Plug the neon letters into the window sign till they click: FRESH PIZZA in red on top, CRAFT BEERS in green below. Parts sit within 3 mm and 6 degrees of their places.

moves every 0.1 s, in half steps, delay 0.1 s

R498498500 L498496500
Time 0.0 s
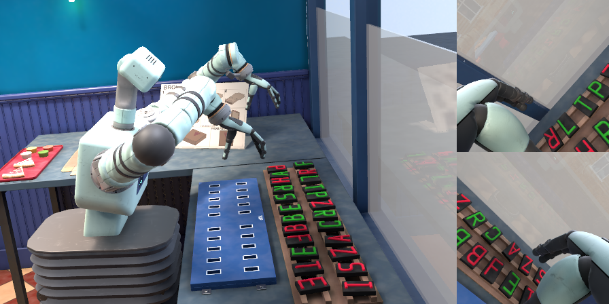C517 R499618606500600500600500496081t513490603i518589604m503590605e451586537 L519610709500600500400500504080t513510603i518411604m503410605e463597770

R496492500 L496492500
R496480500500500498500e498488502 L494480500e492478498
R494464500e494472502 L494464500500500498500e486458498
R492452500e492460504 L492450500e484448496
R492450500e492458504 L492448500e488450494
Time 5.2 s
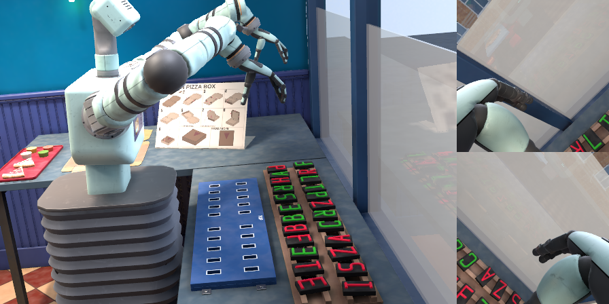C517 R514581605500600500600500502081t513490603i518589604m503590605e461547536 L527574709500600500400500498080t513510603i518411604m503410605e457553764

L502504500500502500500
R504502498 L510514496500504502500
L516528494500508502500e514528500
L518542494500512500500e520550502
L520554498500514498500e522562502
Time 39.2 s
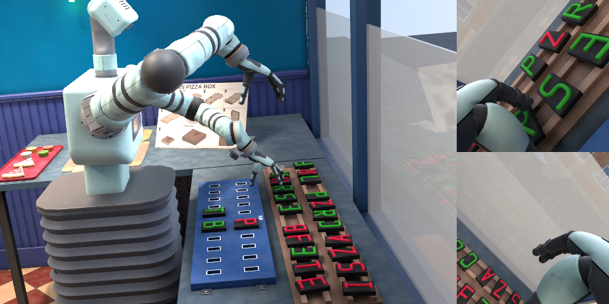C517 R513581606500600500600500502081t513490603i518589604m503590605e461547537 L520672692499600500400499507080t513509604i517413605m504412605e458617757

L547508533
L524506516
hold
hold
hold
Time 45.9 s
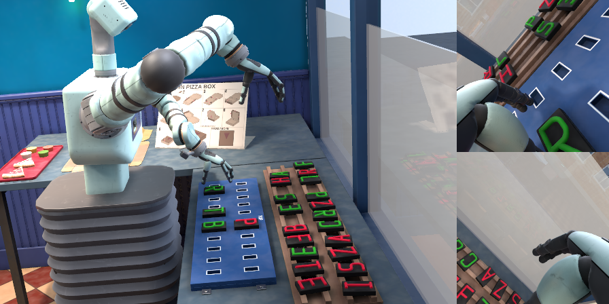C517 R513581606500600500600500502081t513490603i518589604m503590605e461547537 L477673712501600500400501500080t512508604i517413605m503412605e425608778

L601486546500504500500
L605492546
L603496546500502498500
L603496548500504500500
L603498548500504500500
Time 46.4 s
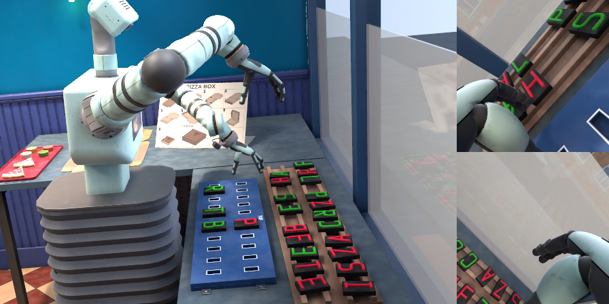C517 R514581606500600500600500502081t513490603i518589604m503590605e461547537 L505671724500600501400500504080t513509604i518412605m503412605e435599778

L601500546500504498500
L591504540500504498500e546502479
L575508533e544502477
L548508523e530506483
L522506510e516508488
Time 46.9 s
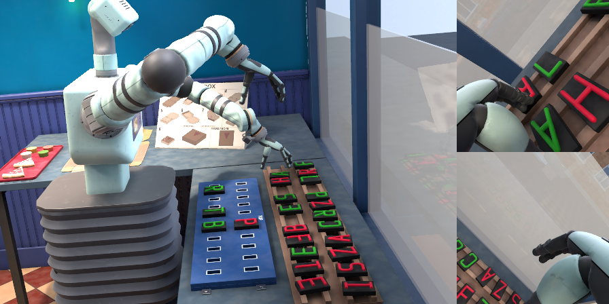C517 R514581606500600500600500502081t513490603i518589604m503590605e461547537 L530673735500600500400500507080t513509604i518412605m503412605e447599773

L506502502e506508494
L500498500
hold
hold
hold
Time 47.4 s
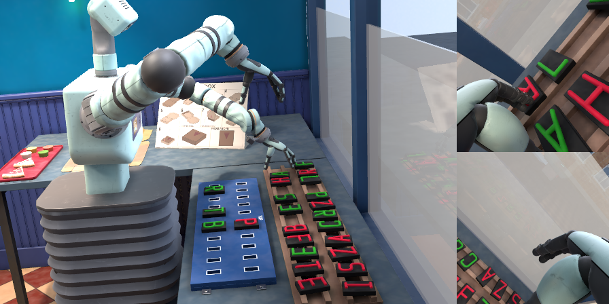C517 R513581606500600500600500502081t513490603i518589604m503590605e461547537 L532674736501600500400501507080t513509604i518412605m503412605e449600771

hold
hold
L496496498
hold
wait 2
L498510498500502502500
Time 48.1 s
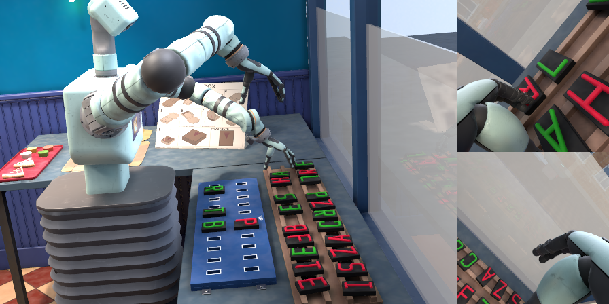C517 R514581606500600500600500502081t513490603i518589604m503590605e461547537 L532674736501600500400501507080t513509604i518412605m503412605e449600771

L498522498
L498524498500502500500
L498520498
L498512500
L498506500
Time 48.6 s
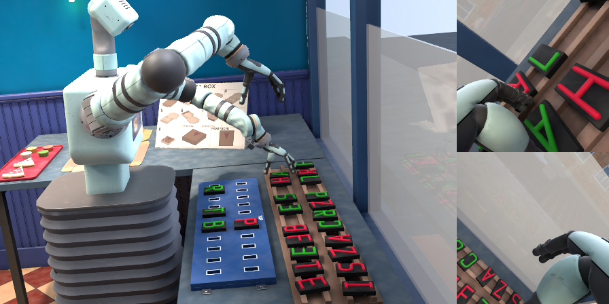C517 R514581606500600500600500502081t513490603i518589604m503590605e461547537 L532679736500600500400500508080t513509604i518412605m503412605e450603770

hold
hold
L498496498
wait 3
L498498500t500495501i500505501m500506500
L498500500t500489501i500511501m500512500
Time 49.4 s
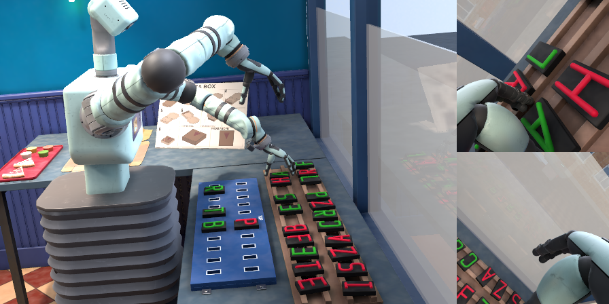C517 R514581606500600500600500502081t513490603i518589604m503590605e461547537 L532680736500600500400500508080t513509604i518412605m503412605e450604770

Lt500487500i500512500m500512500
Lt500497500i500501500m500501500
Lt500481502i499508502m500503501
L498494498t501464499i499520502m500509500
L498482498t502456495i499528500m501515499
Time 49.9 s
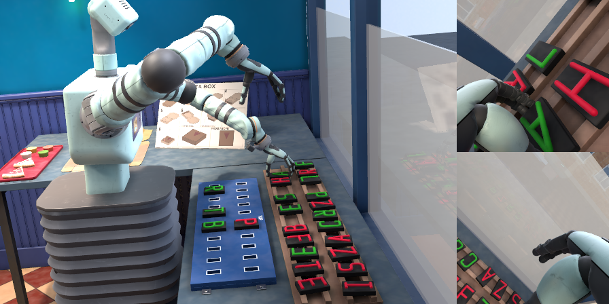C517 R514581606500600500600500502081t513490603i518589604m503590605e461547537 L532681736500600500400500508069t513501605i518419606m503419605e450604769

L498470498500502500500i499529500
L492458494500510500500t502458493i499530498m501516498
L482452488500524500500
L464460475498550500500t503458493m500515499
L449472463498574500500
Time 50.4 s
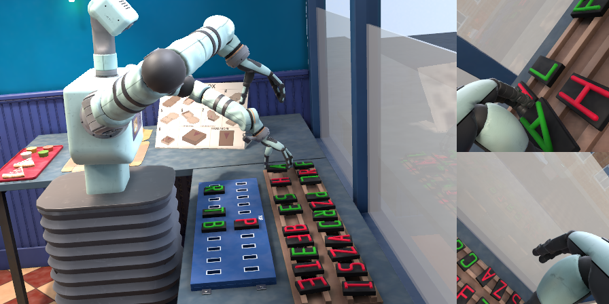C517 R514581606500600500600500502081t513490603i518589604m503590605e461547537 L529672734500600500402500522067t512500605i517420606m504420605e449598772

L441486459500584500500
L439494459500586500500
L439496457498588500500
L439498455498590502500
L439498455498590502500
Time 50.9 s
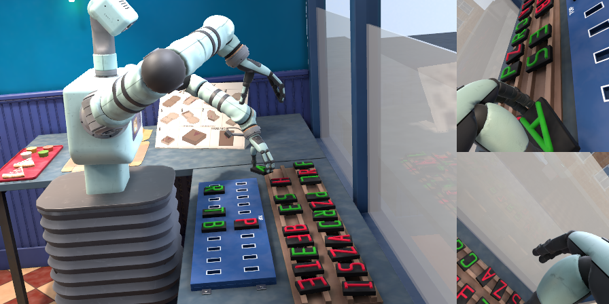C517 R514581606500600500600500502081t513490603i518589604m503590605e461547537 L514670723500600501447500585067t513500605i517420606m503420605e446592775

L439496455498590500500
L437496455500590500500
L439498455500588502500
L439498455500588502500e540514473
L439498455500590502500e543510471
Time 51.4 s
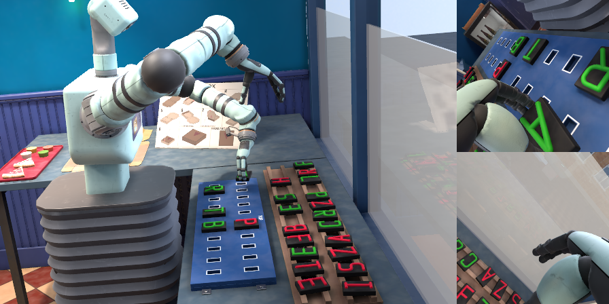C517 R514581606500600500600500502081t513490603i518589604m503590605e461547537 L497670712501600500527500596067t513500605i517420606m503420605e450598771

L439498457500590502500e545512467
L439498457500588500500
L439500457500588500500
L439502457502588502500
L445508461502580502500
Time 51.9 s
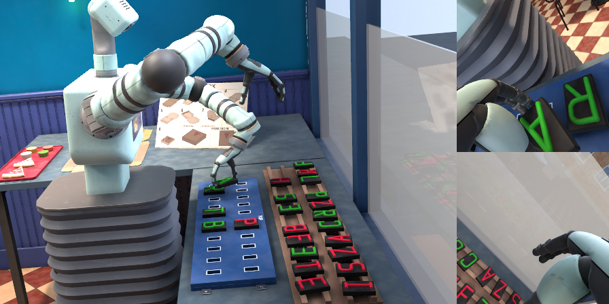C517 R514581606500600500600500502081t513490603i518589604m503590605e461547537 L481670700500600499589500545067t513500605i517420606m503420605e460601763

L455512467500566500500
L468512479500544500500
L482508490500522500500
L492502496500508500500
Lt502457493i500528499
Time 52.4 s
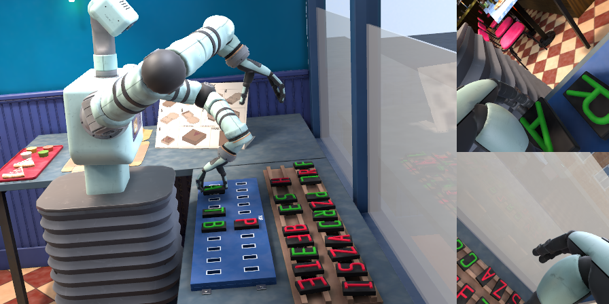C517 R514581605500600500600500502081t513490603i518589604m503590605e461547537 L473673694500600500600500502067t513500605i517420606m503420605e468605753

hold
hold
L498510500500502500500
L496522502
L496520502
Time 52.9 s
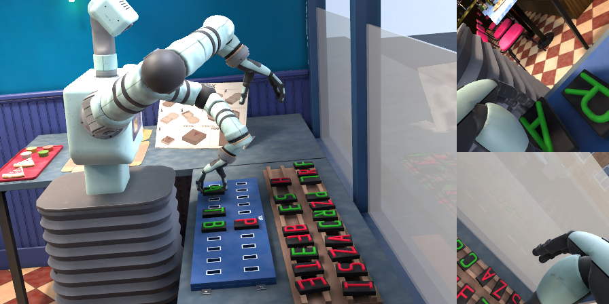C517 R514581606500600500600500502081t513490603i518589604m503590605e461547537 L473675694500600500600500501067t512500605i518420606m503420605e468606753

L498516500
L498512500500500500500
L498510500
L498510500
L498512500
